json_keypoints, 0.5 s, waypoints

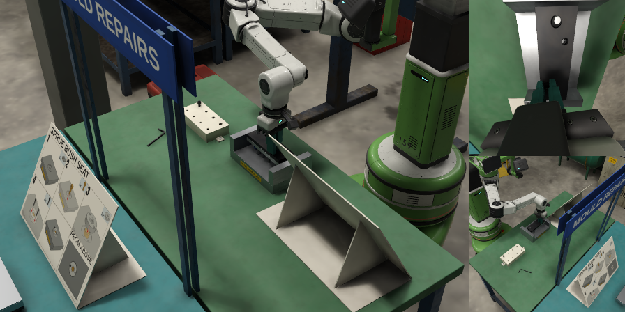R 741 153 966, 0 0 -100, -98 -21 0, 12. Base. Camera 1595 1395 2103, -40 -68 -61, -86 52 -3
{"arm": {"points": [741.5, 152.5, 1085.9, 757.0, 156.0, 965.8, 725.5, 149.2, 965.9]}, "base": [0.0, 0.0, 0.000]}

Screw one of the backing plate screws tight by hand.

{"arm": {"points": [741.8, 152.7, 1085.3, 758.6, 161.5, 965.3, 724.5, 143.8, 965.4]}, "base": [-0.1, 0.0, 0.000]}
